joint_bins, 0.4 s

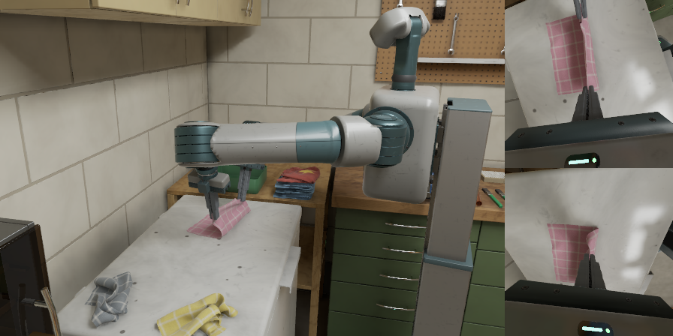R joints 62 32 -66 104 -106 88 155, 593 -84 78, 4 28 -96, -100 1 -3, 2. L joints 92 36 -108 104 -87 58 -25, 602 112 86, 3 -28 -96, -100 0 -3, 2. Torso joints 764. Base. Camera -35 1243 665, 38 -87 -30, -91 -40 1

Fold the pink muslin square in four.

143 109 119 68 156 140 96 4 119 104 136 63 169 161 81 11 127 128 128 128
